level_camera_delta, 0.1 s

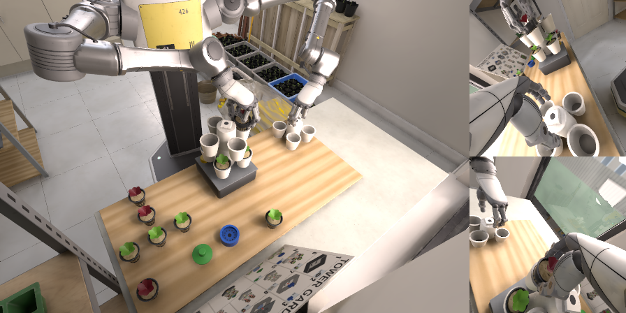R 42 539 612, 0 100 0, 90 0 -43, 39, tips 14 20 134, 26 75 136, 7 75 135, -11 47 60. L 280 668 791, 0 100 0, 58 0 82, 75, tips 11 -5 134, 26 -96 135, 7 -97 136, -11 -43 71. Camera 795, 2 76 65, 100 -3 0

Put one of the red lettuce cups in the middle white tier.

R499500499500500500485t501512499i499495499m499493498r500499501 L499500500500500500501t500500500i500500500m500500500r500500500
